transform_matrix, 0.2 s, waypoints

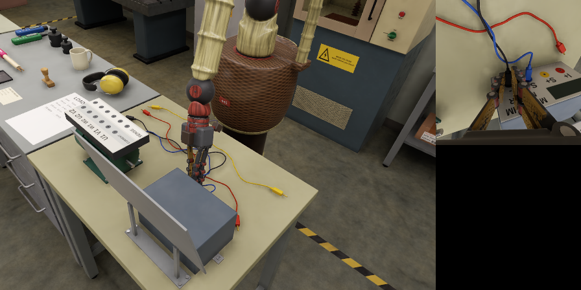R 633 251 57, 33 26 -91, 1 96 28, 13. Camera 1096 698 757, -60 -47 -65, -67 74 7
matrix: -0.943 0.010 0.332 0.633 0.102 0.960 0.262 0.251 -0.316 0.281 -0.906 0.057; gripper: 0.013

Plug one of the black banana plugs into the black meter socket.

matrix: -0.928 0.015 0.372 0.655 0.119 0.959 0.256 0.252 -0.353 0.282 -0.892 0.063; gripper: 0.000
